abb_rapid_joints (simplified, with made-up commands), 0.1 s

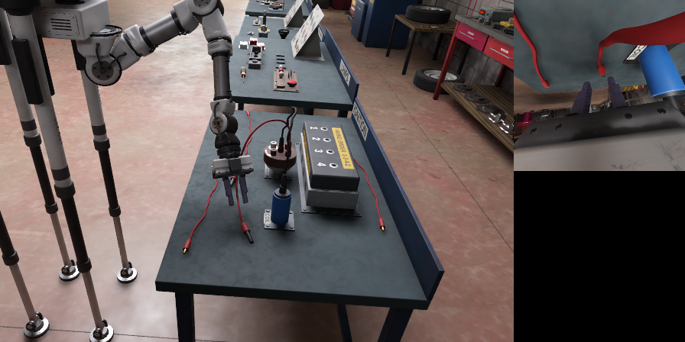R joints -16 124 137 119 -162 9 -135, 686 -283 852, 26 -62 -74, 92 39 0, 30. Torso joints 642. Base. Camera 732 -1163 1502, 0 85 -53, 100 4 6
MoveAbsJ [-16.4,123.7,137.4,118.9,-162.2,8.8,-135.1], v10, fine, tool0;
g_MoveTo 30.4;
Set_torso [642.0];
Set_base [0.0,0.0,0.0];

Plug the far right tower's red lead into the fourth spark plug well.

MoveAbsJ [-14.7,123.6,138.5,118.7,-164.1,10.5,-135.4], v80, fine, tool0;
Set_torso [643.1];
Set_base [-0.1,0.0,0.0];
